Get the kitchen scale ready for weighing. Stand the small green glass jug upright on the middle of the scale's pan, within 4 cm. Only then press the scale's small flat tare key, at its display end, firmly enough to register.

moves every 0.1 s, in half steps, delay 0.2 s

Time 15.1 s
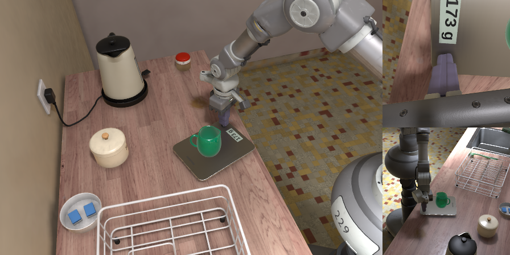C545 R516683434500600500434501425000e555561390

R512396519498500498540
R512404519498500498540
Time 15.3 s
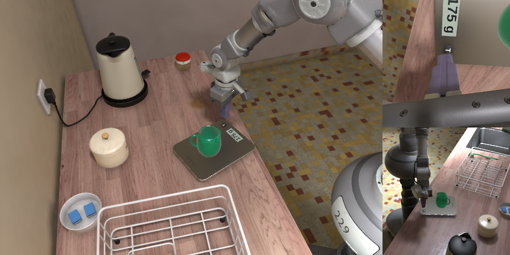C545 R517674435499600501434500425006e558555388

R510426519500502500540
R507448515500502500537
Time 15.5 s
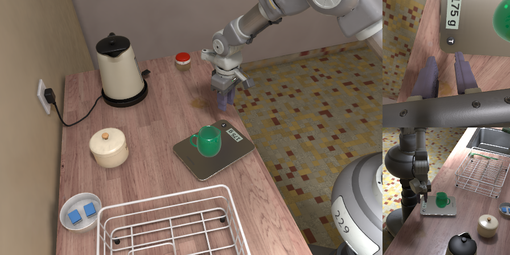C545 R518664437500600500434500425049e562551387

R505472508
hold
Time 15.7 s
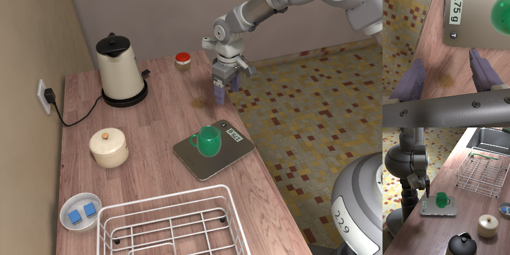C545 R519658439500600500433500426088e564549386

hold
hold
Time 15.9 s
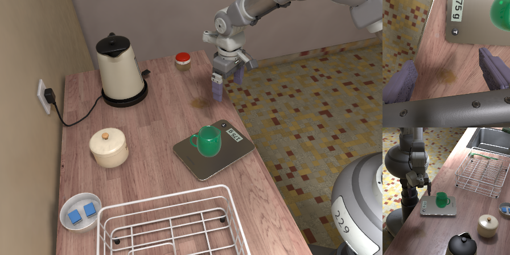C545 R519655439500600500433500426094e564548386

hold
hold
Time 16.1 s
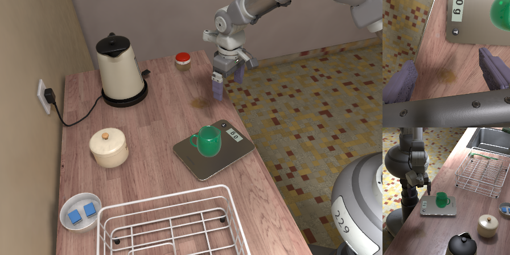C545 R519655439500600500433500426094e564548386

hold
R500500498
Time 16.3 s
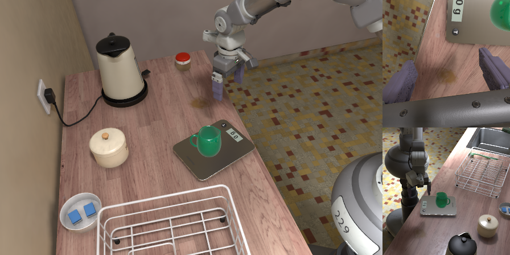C545 R519655439500600500433500426094e564548386

hold
hold
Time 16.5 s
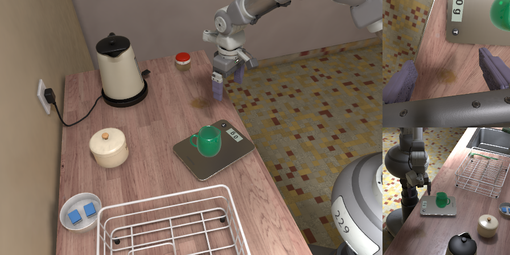C545 R519655439500600500433500426094e564548386

R500500500
hold
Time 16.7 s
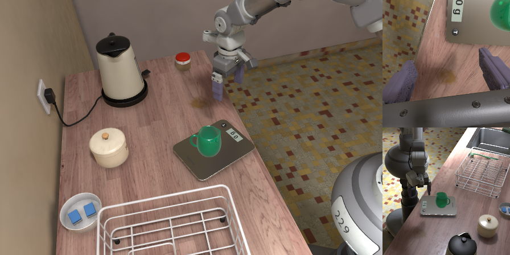C545 R519655439500600500433500426094e564548386

hold
hold
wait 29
done
